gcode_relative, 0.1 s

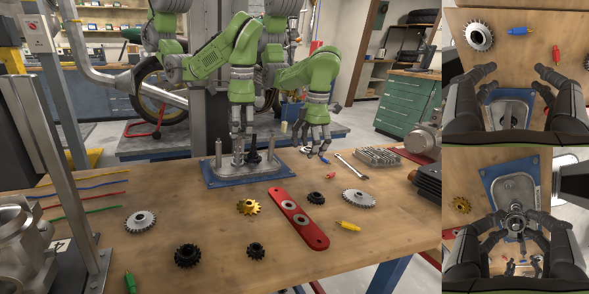R 369 -49 129, 0 0 -100, -99 17 0, 34, tips 19 -24 146, 18 26 146, -18 22 146, -18 -21 146. L 385 179 58, 0 0 -100, 100 0 0, 63, tips 18 39 147, 18 -39 147, -18 -39 147, -18 39 147. Base. Camera 927 -246 363, -87 22 -43, 25 97 0

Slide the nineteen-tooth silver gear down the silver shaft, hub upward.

T1 G91 G1 X-0.9 Y0.4 Z-13.2 A0.0 B0.0 C0.0 S19.1
T2 G91 G1 X0.0 Y0.0 Z0.0 A0.0 B0.0 C0.0 S62.9
